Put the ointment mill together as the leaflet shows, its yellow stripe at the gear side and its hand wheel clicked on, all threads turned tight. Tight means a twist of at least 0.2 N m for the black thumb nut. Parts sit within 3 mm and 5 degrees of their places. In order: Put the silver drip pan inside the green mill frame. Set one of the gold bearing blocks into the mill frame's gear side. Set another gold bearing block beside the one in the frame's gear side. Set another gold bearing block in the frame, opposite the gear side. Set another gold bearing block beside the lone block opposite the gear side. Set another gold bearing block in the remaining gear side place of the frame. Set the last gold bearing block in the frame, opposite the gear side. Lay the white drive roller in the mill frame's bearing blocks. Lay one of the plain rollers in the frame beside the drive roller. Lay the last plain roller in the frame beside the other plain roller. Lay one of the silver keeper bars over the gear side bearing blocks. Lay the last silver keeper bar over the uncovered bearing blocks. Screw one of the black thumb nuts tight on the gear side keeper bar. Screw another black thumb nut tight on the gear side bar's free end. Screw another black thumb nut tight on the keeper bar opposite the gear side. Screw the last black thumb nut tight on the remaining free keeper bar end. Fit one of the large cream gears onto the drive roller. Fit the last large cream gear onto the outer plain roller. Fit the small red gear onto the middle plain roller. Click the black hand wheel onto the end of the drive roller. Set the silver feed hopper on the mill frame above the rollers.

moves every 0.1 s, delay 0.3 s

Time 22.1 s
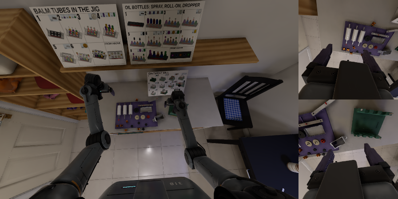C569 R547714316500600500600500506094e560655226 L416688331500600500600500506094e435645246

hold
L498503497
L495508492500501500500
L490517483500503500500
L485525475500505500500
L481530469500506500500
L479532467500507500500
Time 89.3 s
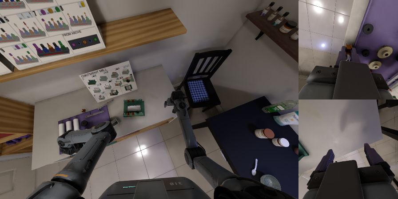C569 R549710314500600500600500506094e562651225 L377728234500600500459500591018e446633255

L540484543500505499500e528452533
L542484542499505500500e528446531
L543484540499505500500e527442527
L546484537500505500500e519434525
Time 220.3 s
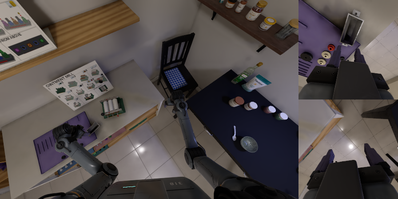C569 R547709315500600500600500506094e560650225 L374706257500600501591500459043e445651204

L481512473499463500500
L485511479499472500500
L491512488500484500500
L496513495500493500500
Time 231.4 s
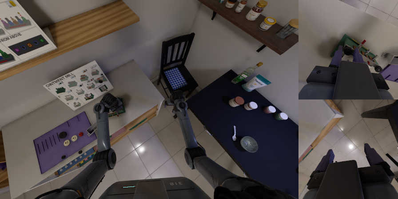C569 R547709315500600500600500506094e560650225 L436705306501600500435501424035e442649221

L500500500501442500500
L500501499500442500500
L500500500500442500500
L500500500500442500500
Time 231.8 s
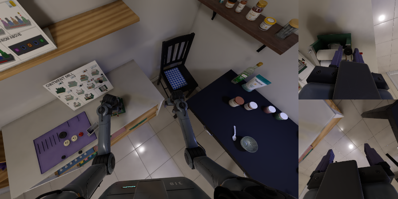C569 R547709315500600500600500506094e560650225 L436705306501600501518501402035e441650217

L500500500499442500500
L500500500499442500500
L501500500500442500500
L500500500500441500500
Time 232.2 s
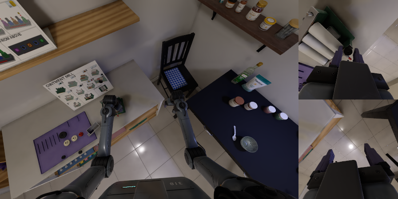C569 R547709315500600500600500506094e560650225 L437705306500600501587501452035e439650215

L500500500500442500500
L500499501500442501500
L500500500500442500500
L500500500500442500500
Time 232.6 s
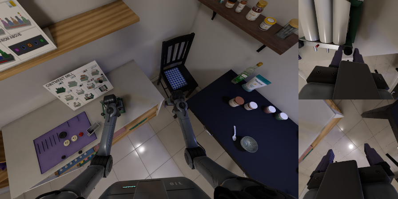C569 R547709314500600500600500506094e560650225 L437705306500600500593500538035e438650216

L500500500500442500500
L499500501500442500500e498496516
L499500500500442500500
L500500500500446500492
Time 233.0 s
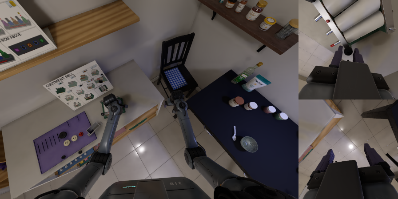C569 R547709314500600500600500506094e560650225 L437705306500600500529500596035e437649220

L500500500499466500500e499498505
L500500500499488500500
hold
hold
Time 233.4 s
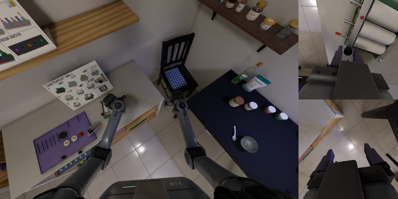C569 R547709315500600500600500506094e560650225 L437705306500600500446500584035e436648226

L501500500500500500492
hold
hold
L500500500500505500500
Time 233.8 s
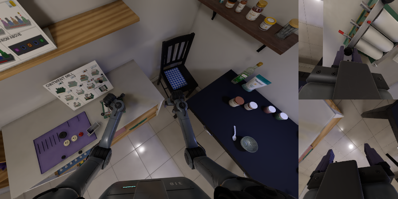C569 R547709315500600500600500506094e560650225 L437705306500600499437501578027e436648226

L500500500500525500492
L500500500500547500500
L500500500500557500500
L500500500500558500500
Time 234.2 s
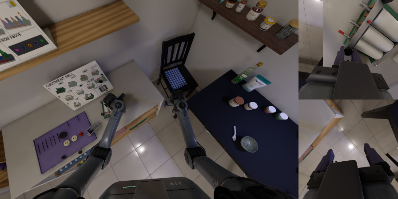C569 R547709315500600500600500506094e560650225 L437705306500600499440501580025e436648226

L500500500500558500500
L500500500500559500500
L500500500500558500500
L500500500500558500500
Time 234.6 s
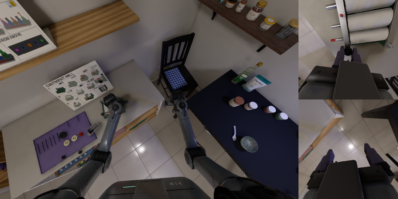C569 R547709315500600500600500506094e560650225 L436705306499600499514501599025e436649221

L500500499500558500500
L500500499500558500500
L500500499500559500500
L500500499500559500500
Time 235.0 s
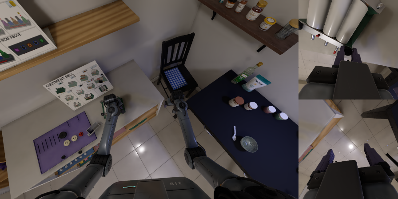C569 R547709315500600500600500506094e560650225 L437705306499600500586501552025e437650217

L500500499499558500500
L500500499499558500500
L500500499500558500500
L500500500500558500500
